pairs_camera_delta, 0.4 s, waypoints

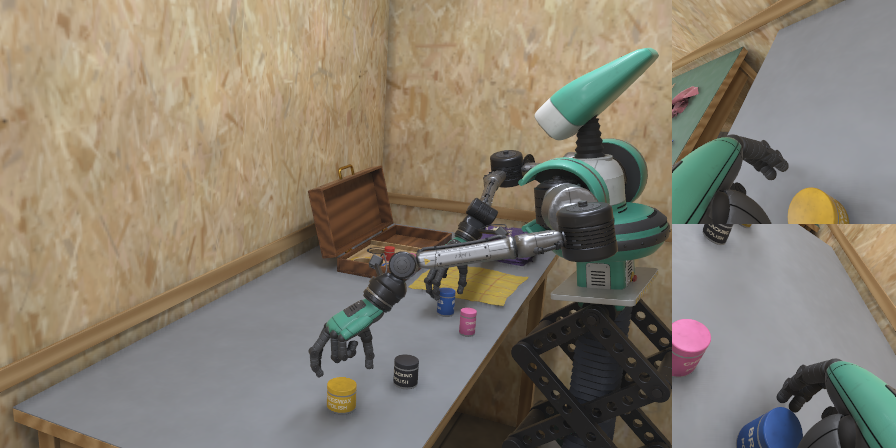R 285 173 1775, -2 96 27, -88 11 -46, 63, tips 15 8 124, 24 86 125, 6 85 125, -10 40 66, -21 39 59. L 15 264 1305, -2 96 27, 96 -5 26, 83, tips 15 2 125, 23 -96 125, 6 -96 125, -10 -40 66, -21 -40 60. Base. Camera 690, 2 -96 -26

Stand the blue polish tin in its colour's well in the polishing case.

R: position x=+0 y=+13 z=+3 rotation rx=+0.0 ry=+0.0 rz=+0.1 grip=+1 thumb thumb_x=+0 thumb_y=+0 thumb_z=+0 index index_x=+0 index_y=+0 index_z=+0 middle middle_x=+0 middle_y=+0 middle_z=+0 ring ring_x=+0 ring_y=+0 ring_z=+0 little little_x=+0 little_y=+0 little_z=+0 | L: position x=+0 y=+0 z=+0 grip=-1 thumb thumb_x=+0 thumb_y=+0 thumb_z=+0 index index_x=+0 index_y=+0 index_z=+0 middle middle_x=+0 middle_y=+0 middle_z=+1 ring ring_x=+0 ring_y=+1 ring_z=-1 little little_x=+0 little_y=+0 little_z=+0 | base forward=+0 left=+0 turn_left=+0.0
